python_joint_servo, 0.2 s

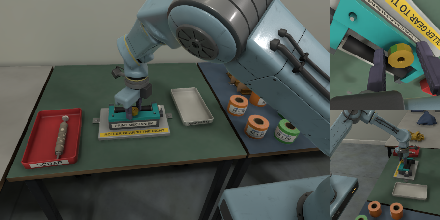R joints -71 53 -44 91 26 64 124, 465 395 75, -1 0 -100, -77 64 0, 38. Torso joints 504. Camera -63 432 510, 75 -18 -64, -18 -98 7
arm.servo_j([-1.234, 0.933, -0.768, 1.590, 0.458, 1.110, 2.161])
arm.gripper.move(0.038)
torso.move(0.504)

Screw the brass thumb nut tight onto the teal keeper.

arm.servo_j([-1.155, 0.898, -0.626, 1.551, 0.335, 1.059, 1.786])
